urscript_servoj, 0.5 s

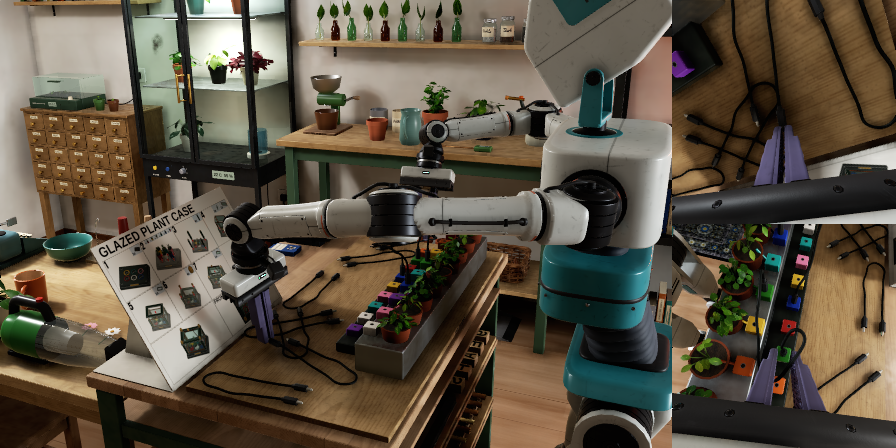R joints 92 56 -94 97 115 -71 -58, 471 -184 107, -3 47 -88, 100 8 0, 20. L joints 95 32 -115 42 -58 76 167, 623 317 48, 2 -21 -98, 30 93 -19, 4. Torso joints 398. Base. Camera -56 1386 721, 41 -85 -33, -90 -43 -3
servoj([1.6121, 0.9756, -1.6477, 1.6899, 2.0003, -1.2436, -1.0128]) # right
rq_move(214) # right
servoj([1.6536, 0.5583, -2.0074, 0.7395, -1.0183, 1.3207, 2.9201]) # left
rq_move(247) # left
set_torso([0.398])
set_base([0.000, 0.000, 0.0000])

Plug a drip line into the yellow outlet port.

servoj([1.7933, 0.9556, -1.5930, 1.6003, 2.1105, -1.4559, -0.9839]) # right
rq_move(135) # right
servoj([1.8149, 0.6479, -2.0181, 0.9137, -1.0176, 1.3473, 2.7401]) # left
rq_move(254) # left
